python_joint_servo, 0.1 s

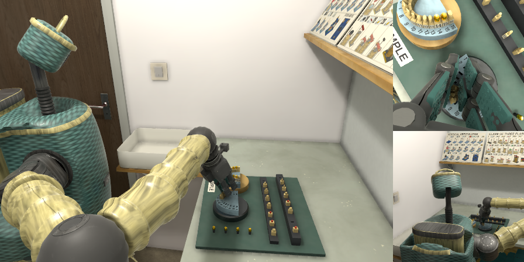R joints 117 51 73 129 -93 -61 43, 636 -87 85, 37 29 -88, 60 -80 -1, 12. Torso joints 491. Base. Camera 555 -885 646, -2 91 -40, 100 0 -4
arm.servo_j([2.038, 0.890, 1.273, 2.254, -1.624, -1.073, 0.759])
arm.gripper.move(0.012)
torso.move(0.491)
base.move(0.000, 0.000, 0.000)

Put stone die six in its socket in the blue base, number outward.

arm.gripper.move(0.022)
